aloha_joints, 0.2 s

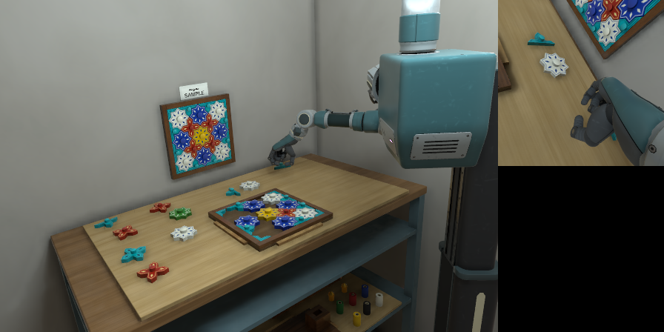R joints -29 54 38 86 68 -54 -15, 372 -609 69, 1 1 -100, 97 -23 1, 12, tips 17 28 106, 18 66 108, 6 43 74, -10 40 66, -22 39 60. Torso joints 828. Base. Camera 292 830 580, 14 -93 -33, -99 -12 -8
[-0.509, 0.937, 0.659, 1.497, 1.189, -0.937, -0.255, 0.12, 0.017, 0.028, 0.106, 0.018, 0.066, 0.108, 0.006, 0.043, 0.074, -0.010, 0.040, 0.066, -0.022, 0.039, 0.060, 0.828, 0.000, 0.000, 0.000]

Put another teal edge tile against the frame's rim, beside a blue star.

[-0.404, 1.003, 0.608, 1.299, 1.217, -0.918, -0.295, 0.13, 0.017, 0.028, 0.107, 0.018, 0.066, 0.108, 0.006, 0.043, 0.073, -0.010, 0.040, 0.065, -0.021, 0.039, 0.060, 0.828, 0.000, 0.000, 0.000]
